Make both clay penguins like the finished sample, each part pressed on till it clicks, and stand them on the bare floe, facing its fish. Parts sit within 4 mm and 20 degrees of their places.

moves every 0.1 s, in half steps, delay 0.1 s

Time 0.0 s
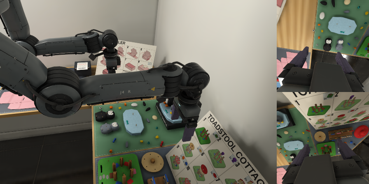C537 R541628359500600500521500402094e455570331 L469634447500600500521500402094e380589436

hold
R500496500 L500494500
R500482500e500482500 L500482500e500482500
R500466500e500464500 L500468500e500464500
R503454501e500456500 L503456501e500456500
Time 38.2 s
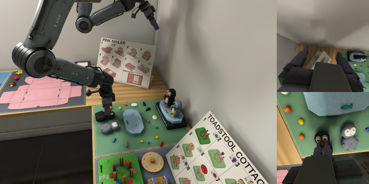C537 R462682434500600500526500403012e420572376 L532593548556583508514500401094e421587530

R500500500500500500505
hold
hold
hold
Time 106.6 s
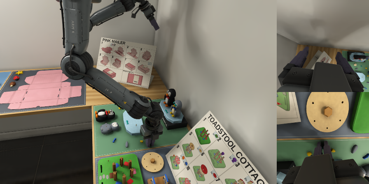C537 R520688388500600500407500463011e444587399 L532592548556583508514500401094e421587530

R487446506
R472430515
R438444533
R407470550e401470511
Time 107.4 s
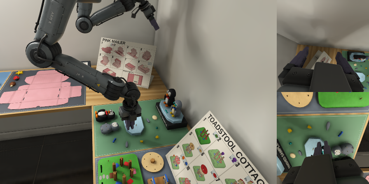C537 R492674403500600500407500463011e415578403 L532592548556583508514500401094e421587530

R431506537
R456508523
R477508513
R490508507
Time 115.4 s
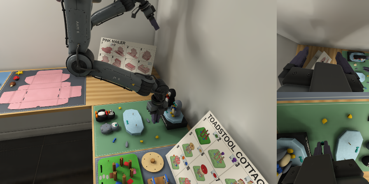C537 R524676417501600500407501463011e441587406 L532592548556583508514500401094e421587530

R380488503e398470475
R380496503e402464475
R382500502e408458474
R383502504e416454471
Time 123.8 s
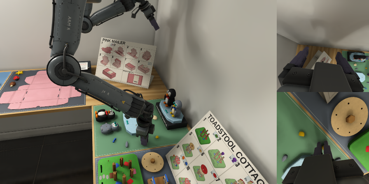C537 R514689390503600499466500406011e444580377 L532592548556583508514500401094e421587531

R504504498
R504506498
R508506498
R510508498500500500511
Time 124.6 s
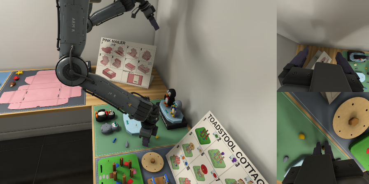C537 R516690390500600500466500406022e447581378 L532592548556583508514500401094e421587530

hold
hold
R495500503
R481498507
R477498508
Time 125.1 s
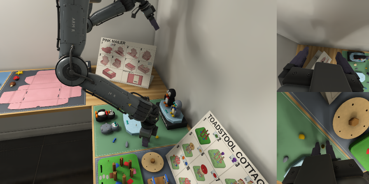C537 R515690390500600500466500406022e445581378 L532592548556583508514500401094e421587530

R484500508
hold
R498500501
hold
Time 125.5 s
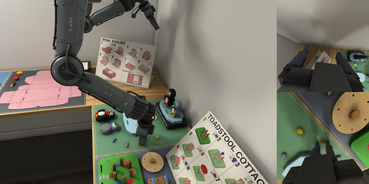C537 R512690391500600500466500406022e444581378 L532592548556583508514500401094e421587530

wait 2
R504498498
R507500497
hold
R502502499
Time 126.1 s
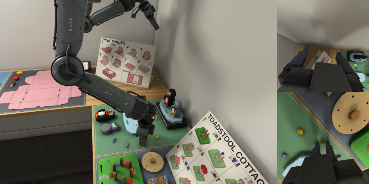C537 R513690391500600500466500406022e444581378 L532592548556583508514500401094e421587530

R498502501500500500478
hold
hold
hold
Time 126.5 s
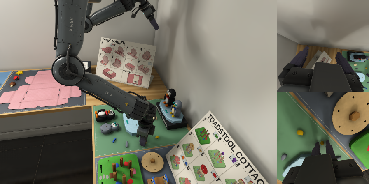C537 R513690391500600500466500406015e444581378 L532592548556583508514500401094e421587530

hold
hold
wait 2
R500486500
R498470501
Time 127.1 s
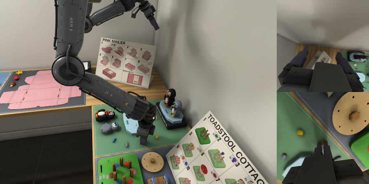C537 R513689391500600500466500406010e444581378 L532592548556583508514500401094e421587530

R489446505500494500500
R474430515500486500500
R439444531500470500500
R408470548500456500500
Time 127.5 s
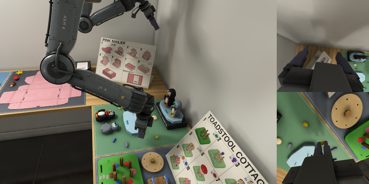C537 R506676394501600500477500403010e434577375 L532592548556583508514500401094e421587530

R391488555501448502500
R392496557501446502500
R399500554500450500500
R408504548500454500500
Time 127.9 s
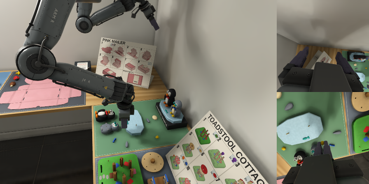C537 R485674405500600500512500401010e426569366 L532592548556583508514500401094e421587530

R430506535500466500500
R457508522500480500500
R477510513500488500500
R491508504
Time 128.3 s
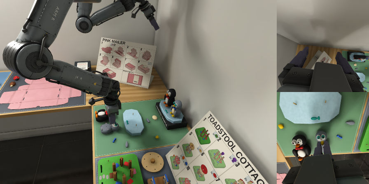C537 R471676412500600500535499406010e427564359 L532592548556583508514500401094e421587530

R498504501
hold
hold
hold
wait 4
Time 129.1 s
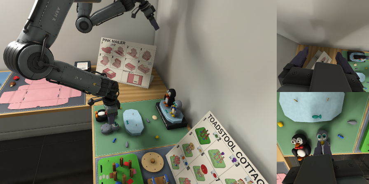C537 R471677412500600499535499406010e427564359 L532592548556583508514500401094e421587530

hold
R500514500500502500500
R501526502500504500500
R501522502
R500512500
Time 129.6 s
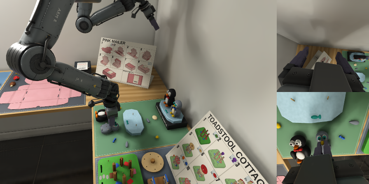C537 R471681412500600500534500406010e427566361 L532592548556583508514500401094e421587530

R499508498
R500506500
R501506502
R500506500
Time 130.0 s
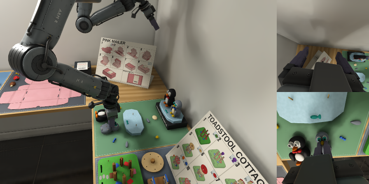C537 R471682412500600499534499406010e428566362 L532592548556583508514500401094e421587530

R500504500
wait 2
R500506500
R500510500
R500512500
R500514500
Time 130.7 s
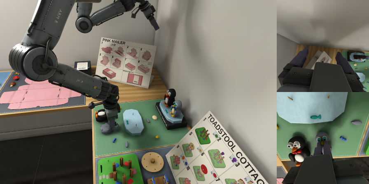C537 R471683412501600500534499406010e428567362 L532592548556583508514500401094e421587530

R500514500501500502500
hold
hold
R500508500
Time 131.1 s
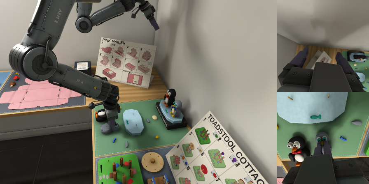C537 R471683412500600500534500406010e428567362 L532593548556583508514500401094e421587530

R500502500500500500510
R500502500500500500505
hold
hold
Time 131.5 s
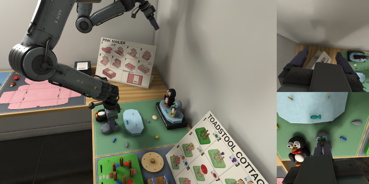C537 R471683412500600500534500406014e428567362 L532592548556583508514500401094e421587530

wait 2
R500498500
R500488500
R500474496500504500500
R504460480500518500500
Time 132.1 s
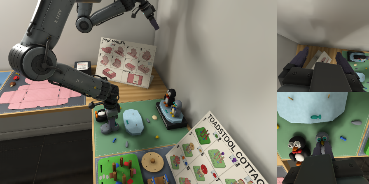C537 R471681412500600500533500406015e427565361 L532592548556583508514500401094e421587530

R508454465500536500522
R513468448500556500500
R517490437500568500500e457492522
R516512440500564500500e470506530
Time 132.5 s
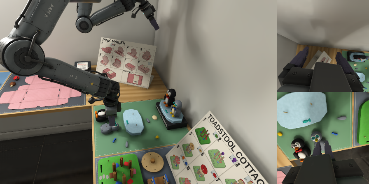C537 R473673405500600500507500400015e420561360 L532592548556583508514500401094e421587530

R515524447500554500500e482514533
R509530467500536500500
R506528484500518500500
R502522495
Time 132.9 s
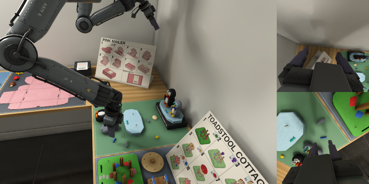C537 R476678394500600500466500406037e415564367 L532592548556583508514500401094e421587530

R502512499
R500506500
hold
hold
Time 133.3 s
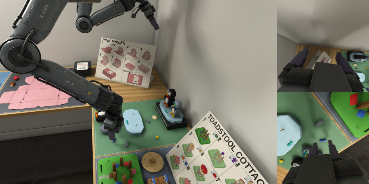C537 R476681393500600500465500406037e416565368 L532592548556583508514500401094e421587530

hold
hold
R500522500500502500500
R501542502
R502542504
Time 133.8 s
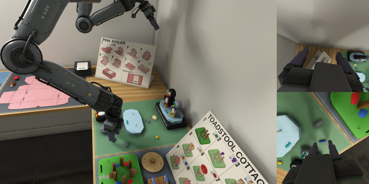C537 R476685393500600500464500407037e418567369 L532592548556583508514500401094e421587530

R500530500
R499516498
R500506500
hold
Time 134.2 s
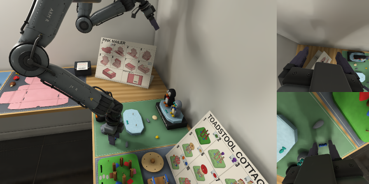C537 R476690393500600500464500407037e420569371 L532592548556583508514500401094e421587530

hold
R500500500500500500463
hold
hold
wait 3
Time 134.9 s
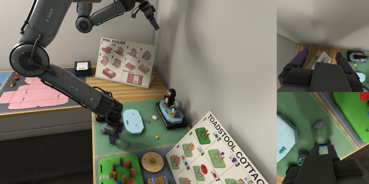C537 R476690393500600500464500407026e420569371 L532592548556583508514500401094e421587530

hold
hold
R500486500
R498470501500498500500
R496448506498490501500
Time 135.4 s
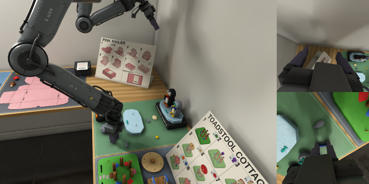C537 R476686394500600500465500406026e418567370 L532592548556583508514500401094e421587530

R493434519498480501500
R486444542500456500500
R481466562500434500500e527480454
R481486564500432500500
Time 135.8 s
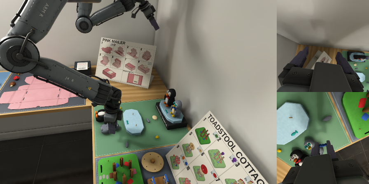C537 R473675402500600500496500400026e419562362 L532592548556583508514500401094e421587530

R484500556500442500500
R487506539501458502500
R492508526501472502500
R495508513500484500500
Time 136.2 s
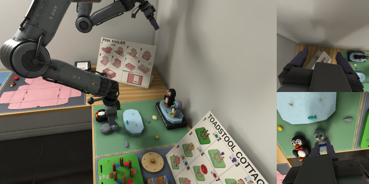C537 R471675411500600500528500404026e425563359 L532592548556583508514500401094e421587531

R498508505
R498504501500498500500
hold
R501500502
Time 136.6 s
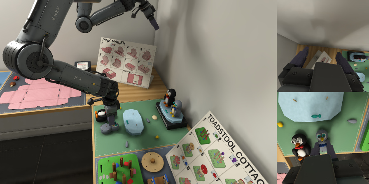C537 R470677412500600500533500406026e426564359 L532592548556583508514500401094e421587530

hold
hold
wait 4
R500514500500498500500
R500526500
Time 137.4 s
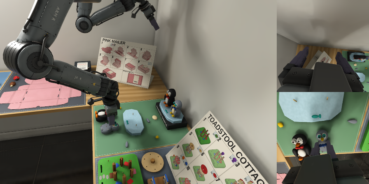C537 R470677412500600500533500406026e427564359 L532592548556583508514500401094e421587530

R500522500502498499500
R500512500
R499506498500500500500
R501506502
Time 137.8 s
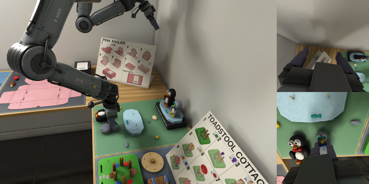C537 R470681412500600500535500406026e428565361 L532592548556583508514500401094e421587530

R501506502
R500506500
R499504498
hold
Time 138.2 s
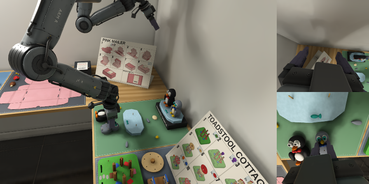C537 R470682412500600500535500406026e428566361 L532592548556583508514500401094e421587530

hold
R499506498
R499510498
R499512498
R499514498
hold
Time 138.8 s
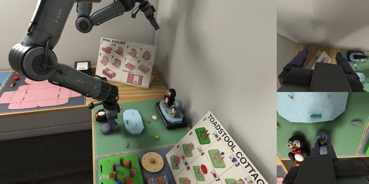C537 R470682412500600500535500406026e428566361 L532592548556583508514500401094e421587530

hold
R499508498
R499502498500500500510
R499502498500500500506
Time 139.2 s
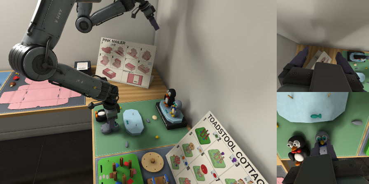C537 R470682412500600500535500406026e428566361 L532593548556583508514500401094e421587530

hold
hold
hold
hold
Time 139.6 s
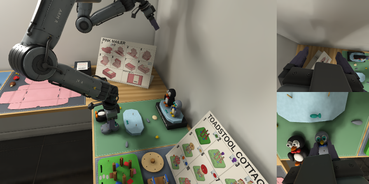C537 R470683412500600500535500406032e428566361 L532592548556583508514500401094e421587530

R501496502
R500486500
R504474500500504500500
R530466512500522500500
R559464527500546500500
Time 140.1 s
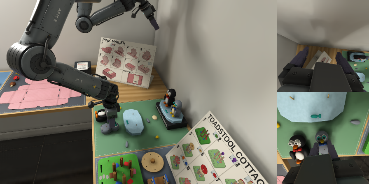C537 R471679412500600500531500405032e426566362 L532592548556583508514500401094e421587530

R588476541500566500500
R605492546500578500500
R613500548500584500500
R614500550500586500500
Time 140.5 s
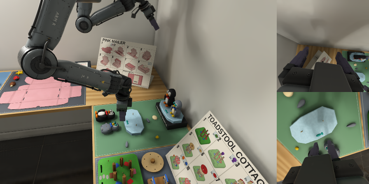C537 R492675421500600500479500402032e425578384 L532592548556583508514500401094e421587531

R612500549500586500500
R611500547500584500500
R605504546498578501500
R596510539497570499500
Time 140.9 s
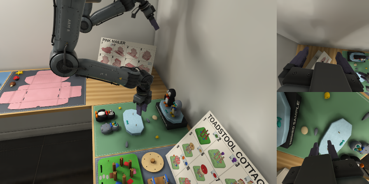C537 R513675431500600501429500430032e435585401 L532592548556583508514500401094e421587531

R567518526499550498500
R535526514499526498500
R513524505500512500500
R505514502
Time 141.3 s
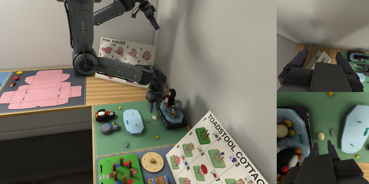C537 R529679438500600500407499463032e451589412 L532592548556583508514500401094e421587531

R501506502
hold
hold
hold
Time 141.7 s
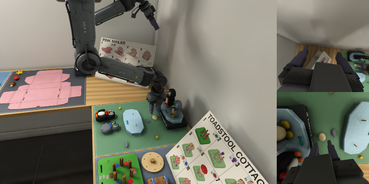C537 R529681438500600500407500464032e451589413 L532592548556583508514500401094e421587530

hold
R501522497500502500500e511502495
R501542497e520502500
R502540499
R501530502
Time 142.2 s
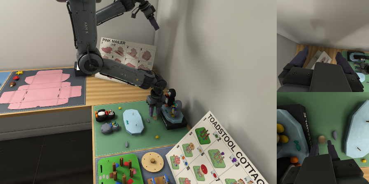C537 R529687438500600500406500465032e454589413 L532592548556583508514500401094e421587530

R500518500
R502506499
hold
hold
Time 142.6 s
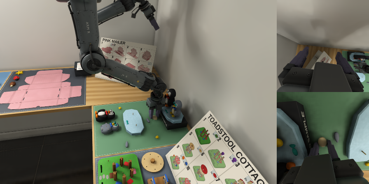C537 R530690438500600500406500465032e456589414 L532592548556583508514500401094e421587530

R500500500500502500468
hold
hold
hold
hold
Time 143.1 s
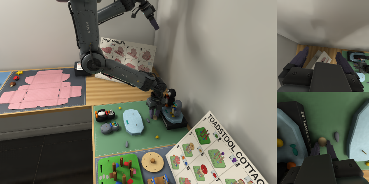C537 R530690438500600500406500465025e456589414 L532592548556583508514500401094e421587530

hold
R497488499
R497470499500498500500
R489446496500492500500
R475430490500482500500
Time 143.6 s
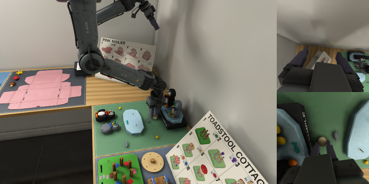C537 R529685438500600500407500464025e451589412 L532592548556583508514500401094e421587530

R440444475500460500500
R406468460500438500500
R389488453500426500500
R388498453500424500500e422464419
